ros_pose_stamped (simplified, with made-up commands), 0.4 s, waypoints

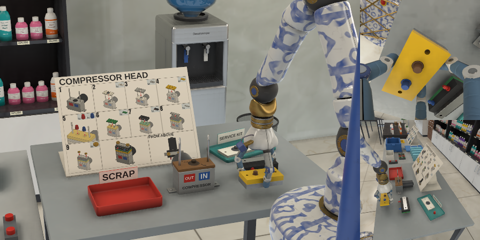R 388 10 60, 0 0 -100, 97 -25 0, 62, tips 0 -47 147, 29 20 145, -29 20 146. Base. Camera -753 1001 797, 79 -50 -36, -54 -84 1
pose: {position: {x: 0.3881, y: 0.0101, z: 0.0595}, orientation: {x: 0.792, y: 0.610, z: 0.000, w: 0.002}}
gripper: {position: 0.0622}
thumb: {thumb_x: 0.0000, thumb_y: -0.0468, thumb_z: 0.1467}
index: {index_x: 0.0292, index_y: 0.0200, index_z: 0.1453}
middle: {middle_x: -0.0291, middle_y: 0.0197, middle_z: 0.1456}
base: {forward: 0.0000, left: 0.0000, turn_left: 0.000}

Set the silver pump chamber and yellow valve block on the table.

pose: {position: {x: 0.3890, y: 0.0101, z: 0.0149}, orientation: {x: 0.792, y: 0.610, z: 0.001, w: 0.003}}
gripper: {position: 0.0471}
thumb: {thumb_x: 0.0000, thumb_y: -0.0324, thumb_z: 0.1444}
index: {index_x: 0.0272, index_y: 0.0100, index_z: 0.1433}
middle: {middle_x: -0.0271, middle_y: 0.0097, middle_z: 0.1436}
base: {forward: -0.0002, left: 0.0000, turn_left: 0.000}
